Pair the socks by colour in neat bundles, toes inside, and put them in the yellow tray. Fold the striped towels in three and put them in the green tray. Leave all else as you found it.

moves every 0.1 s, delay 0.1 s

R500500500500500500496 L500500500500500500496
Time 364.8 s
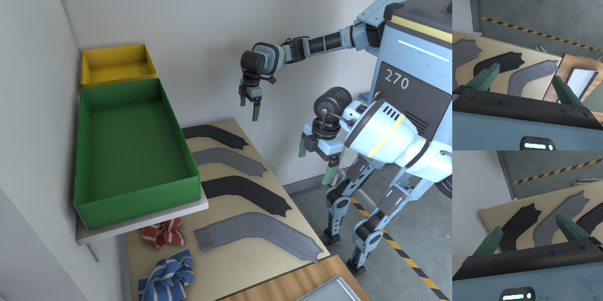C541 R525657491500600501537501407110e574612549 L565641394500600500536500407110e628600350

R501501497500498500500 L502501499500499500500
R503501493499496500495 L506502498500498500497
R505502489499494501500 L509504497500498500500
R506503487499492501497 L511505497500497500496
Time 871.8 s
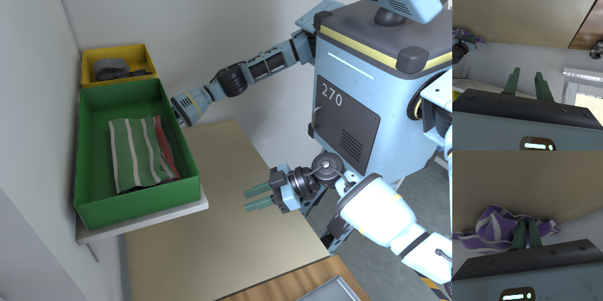C541 R412694457442581506489500401008e506618487 L514640361415553500500500400031e607612298

R523505482500498498500
R526505479500498498500
R527505478500498498500e502502509
R528504477500498498500
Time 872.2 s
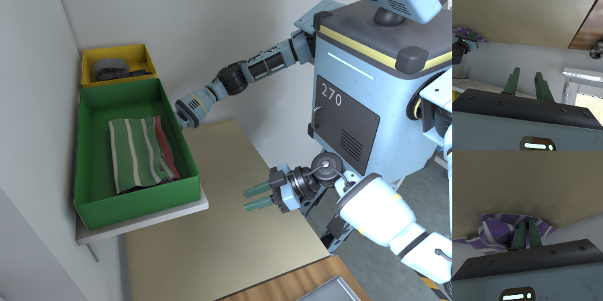C541 R422694449443582504492500400008e507619493 L514640361415553500500500400031e607612298

R529504476500498497500
R529504477500498497500
R528504478500498498500
R528504478500498497500
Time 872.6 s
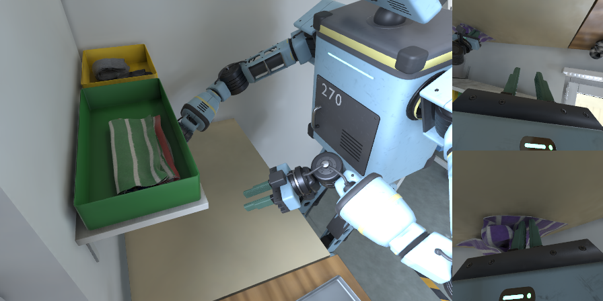C541 R434694439445583503495500400008e508621494 L513640361415553500500500400031e607612298

R529504478500498496500
R531504476500498496500
R533504475500498496500e501503493
R535504474500499495500
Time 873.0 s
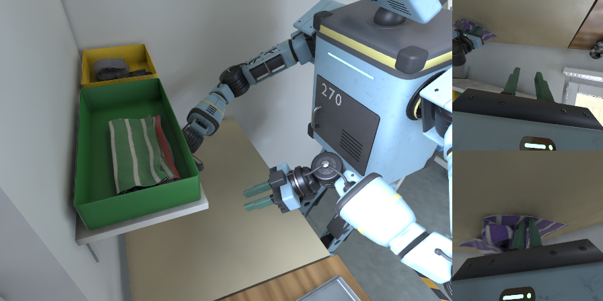C541 R446694429448585501498500400008e509623493 L513640361415553500500500400031e607612298

R535504474500499495500
R534504474500498495500
R533504475500498495500
R531504477500498496500
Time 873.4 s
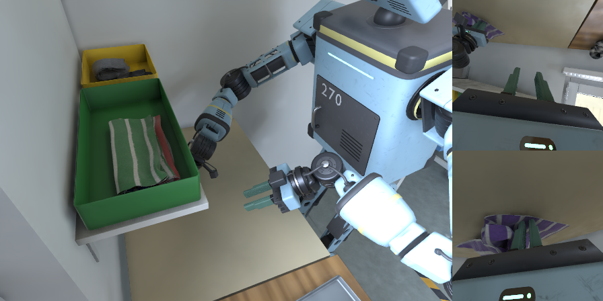C541 R461694419453588500500500400008e511625488 L513640361415553500500500400031e607612298

R529504479500498496500
R525504483500499496500e502502489
R521504486500499497500
R515504490500499497500
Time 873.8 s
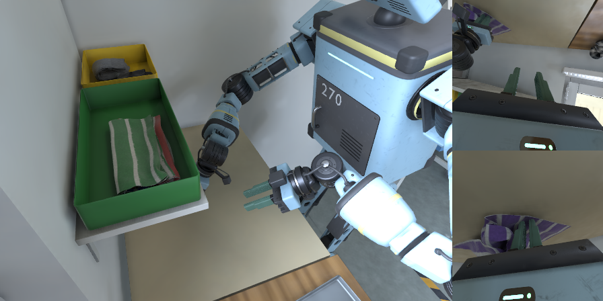C541 R472695410457591499502500400008e512626483 L513640361415553500500500400031e607612298

R511504494
R506504498
hold
hold
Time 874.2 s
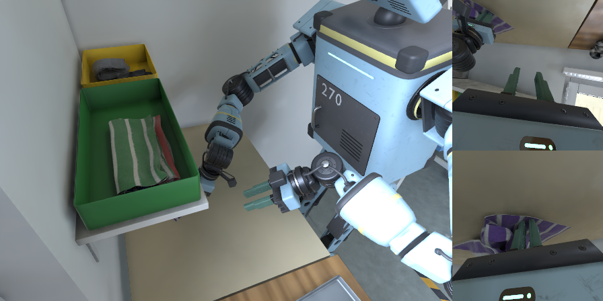C541 R475695408459591498503500400008e512627482 L513640361415553500500500400031e607612298

hold
R502497500499501500500 L504502494497503497500
R502490499499502500500 L509505488495506495500
R500487498498503501500 L510505487494507494500
R500489499498503501500 L509505487494506494500
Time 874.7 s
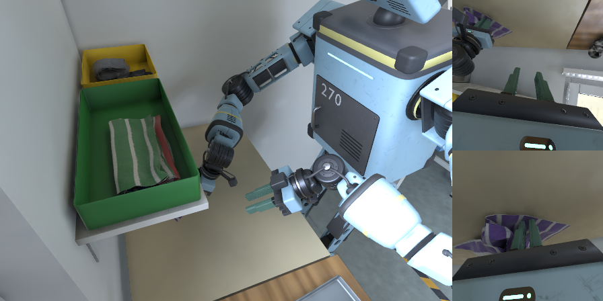C541 R475692407459591498501498400008e512626483 L516641357418557502494495400031e611607295

R501492500498503500500 L508506488495506494500
R500492499498503500500 L508505488495506495500e509485493
R498493498498504501500 L510505487494506494500e509484493
R496494498498505501500 L511506487493507493500
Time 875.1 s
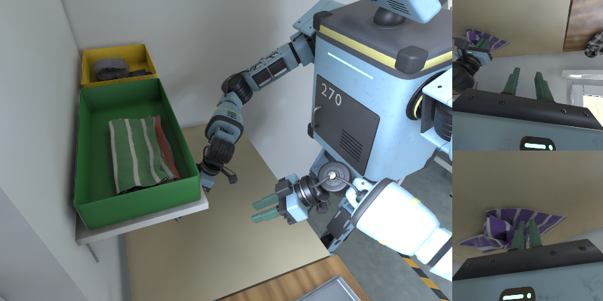C541 R475688407458591497496495400008e511626483 L520643352424564504484487402031e615601292

R496493497497505500500 L511506486493507494500
R496495498497505500500 L510506485494507494500
R494495497497506501500 L511506486494507493500
R492495496497507501500 L511506486493507493500
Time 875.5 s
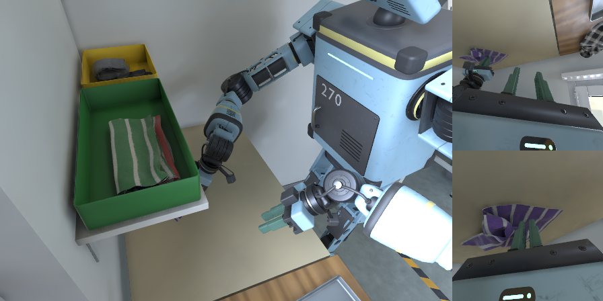C541 R473685406457590496488490401008e511625482 L525645346431572505472480406031e620596291

R491496496497508500500 L511506485493507493500
R490495496496508500500 L511506485493507493500
R490495495496508501500 L510506485493507494500
R489496496496509501500e499496493 L510505486494506494500
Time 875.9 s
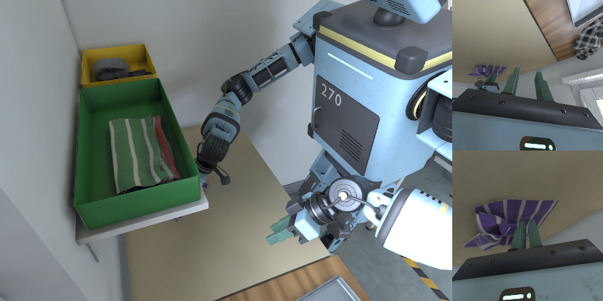C541 R469683404456590497477485404008e511625479 L530648339440580504459474413031e624592290

R489496496496509501500 L510505487494506494500
R488495495496509501500 L510505486494507494503
R486496494495510501500 L512507484493507493500
R484494493494512502503 L513506482492508492500
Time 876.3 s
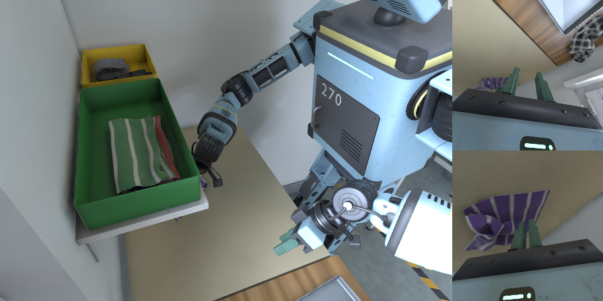C541 R464681401455589497463479409008e511624475 L535650333448585502448470420034e628590289

R487495494495510501503 L510505486494507494500
R491497496497507501497 L506503490496504496500
L503502495
R499500500
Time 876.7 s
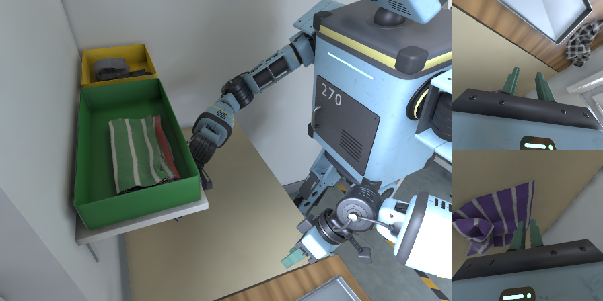C541 R459679399453588498452472417006e512623472 L538652328455589499439469427034e629588289

R499500501500500500500
hold
R500500500
hold
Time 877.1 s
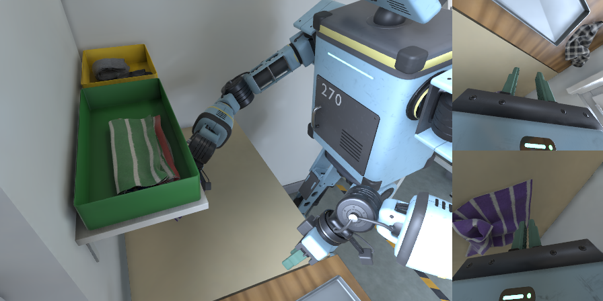C541 R458679399453588498452472417006e511623472 L539652327455589499439469427034e629589289

hold
R490511507504495499500
R479522513507491498500
R477526515507491498500
R480524512506492498500 L500500500
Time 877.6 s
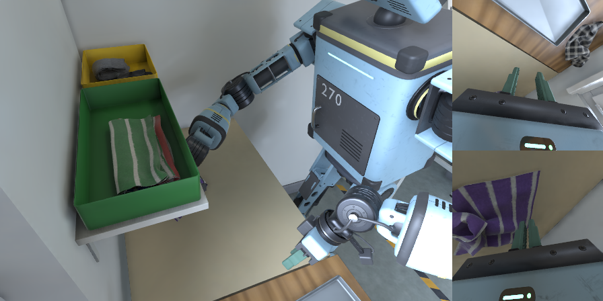C541 R451687404455589501460480410006e512623470 L539652328455589499439469427034e629589289

R487521507504495499500
R494516503
R498512502
R499508501500499500500
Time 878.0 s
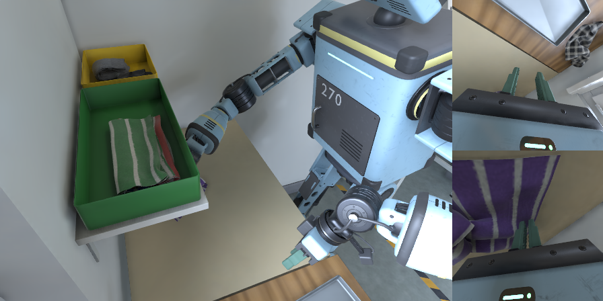C541 R447694406455589502464484408006e513623466 L539652327455589499439469427034e629589289

R502505494501495500500
R507505487502491499500
R510505483502489498500
R510504482502488497500
